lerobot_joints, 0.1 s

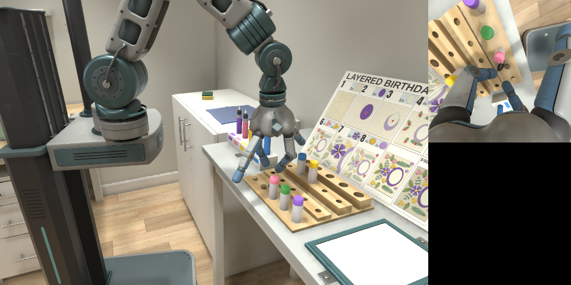R joints 73 -64 21 119 -4 37 -130, 464 -191 80, 7 5 -100, -55 83 0, 21, tips 0 -20 158, 124 0 138, 0 20 158, -124 0 138. Torso joints 592. Base. Camera 255 -813 406, 9 92 -38, 99 -11 -3
{"j1.pos": 72.6, "j2.pos": -64.1, "j3.pos": 20.9, "j4.pos": 118.8, "j5.pos": -4.1, "j6.pos": 36.8, "j7.pos": -129.6, "grip.pos": 13, "thumb_x.pos": 0.0, "thumb_y.pos": -19.8, "thumb_z.pos": 157.6, "index_x.pos": 124.0, "index_y.pos": 0.0, "index_z.pos": 137.8, "middle_x.pos": 0.0, "middle_y.pos": 19.9, "middle_z.pos": 157.6, "ring_x.pos": -124.0, "ring_y.pos": 0.0, "ring_z.pos": 137.8, "t1.pos": 592.1, "forward.pos": 0.0, "left.pos": 0.0, "turn_left.pos": 0.0}

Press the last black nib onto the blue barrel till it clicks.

{"j1.pos": 72.6, "j2.pos": -64.1, "j3.pos": 20.9, "j4.pos": 118.7, "j5.pos": -4.2, "j6.pos": 36.9, "j7.pos": -130.0, "grip.pos": 13, "thumb_x.pos": 0.0, "thumb_y.pos": -20.1, "thumb_z.pos": 157.6, "index_x.pos": 123.7, "index_y.pos": 0.0, "index_z.pos": 137.9, "middle_x.pos": 0.0, "middle_y.pos": 19.3, "middle_z.pos": 158.0, "ring_x.pos": -123.7, "ring_y.pos": 0.0, "ring_z.pos": 137.9, "t1.pos": 592.1, "forward.pos": 0.1, "left.pos": 0.1, "turn_left.pos": 0.0}
